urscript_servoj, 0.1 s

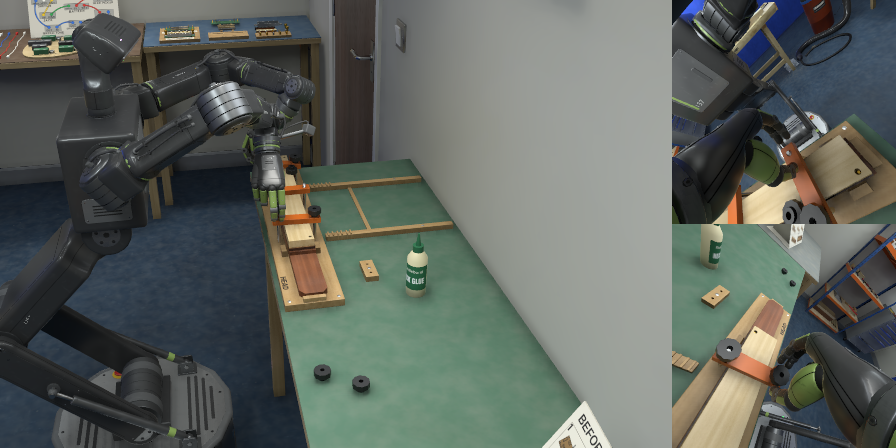R joints 127 18 -124 107 112 -100 167, 403 -162 105, 0 0 -100, -9 -100 0, 36, tips 16 21 124, 24 72 125, 6 72 125, -10 42 57, -22 41 52. L joints 102 30 -98 85 130 -112 -125, 407 161 103, 0 0 -100, 100 -7 0, 38, tips 15 -20 124, 23 -73 125, 6 -73 125, -10 -40 66, -22 -39 59. Torso joints 336. Base. Camera 235 -1685 916, 17 86 -48, 98 -20 0
servoj([2.2184, 0.3224, -2.1576, 1.8725, 1.9605, -1.7466, 2.9145]) # right
rq_move(160) # right
set_thumb([0.016, 0.021, 0.124]) # right
set_index([0.024, 0.072, 0.125]) # right
set_middle([0.006, 0.072, 0.125]) # right
set_ring([-0.010, 0.042, 0.057]) # right
set_little([-0.022, 0.041, 0.052]) # right
servoj([1.7847, 0.5293, -1.7188, 1.4758, 2.2757, -1.9544, -2.1863]) # left
rq_move(155) # left
set_thumb([0.015, -0.020, 0.124]) # left
set_index([0.023, -0.073, 0.125]) # left
set_middle([0.006, -0.073, 0.125]) # left
set_ring([-0.010, -0.040, 0.066]) # left
set_little([-0.022, -0.039, 0.059]) # left
set_torso([0.336])
set_base([0.000, 0.000, 0.0000])

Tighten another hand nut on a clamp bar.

servoj([2.2187, 0.3229, -2.1572, 1.8734, 1.9591, -1.7457, 2.9133]) # right
rq_move(159) # right
set_thumb([0.015, 0.021, 0.124]) # right
set_index([0.024, 0.073, 0.125]) # right
set_middle([0.006, 0.073, 0.126]) # right
set_ring([-0.010, 0.041, 0.063]) # right
set_little([-0.021, 0.039, 0.057]) # right
servoj([1.7849, 0.5304, -1.7190, 1.4775, 2.2764, -1.9536, -2.1838]) # left
rq_move(156) # left
set_thumb([0.015, -0.021, 0.124]) # left
set_middle([0.006, -0.074, 0.125]) # left
set_little([-0.021, -0.039, 0.059]) # left
set_base([0.000, 0.000, -0.0001])
